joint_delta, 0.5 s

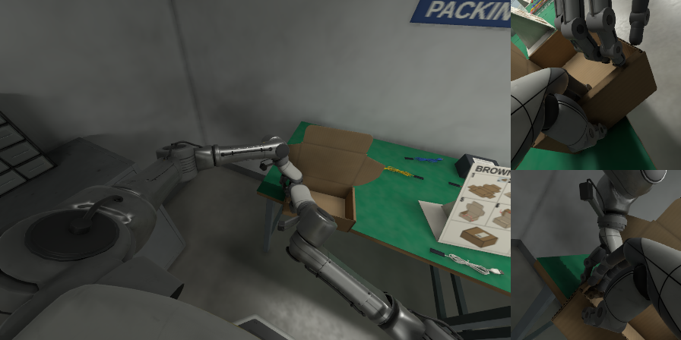R joints 31 16 -65 109 -12 -66 56, 555 105 893, 33 19 -92, 81 45 38, 33, tips 15 26 134, 25 75 136, 6 75 135, -12 75 131. L joints 51 41 -57 86 89 -62 -48, 647 141 830, -1 5 -100, -1 100 5, 4, tips 18 -44 133, 27 -64 132, 7 -62 129, -12 -59 126. Torso joints 770. Base. Head 27 45. Camera 128 38 1471, 63 32 -71, 45 -89 0

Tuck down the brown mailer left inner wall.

R544483523432535519502500t500500500i500500500m500501500 L541449516360537469403496t506472486i498511495m499511493r500507496 B500500500
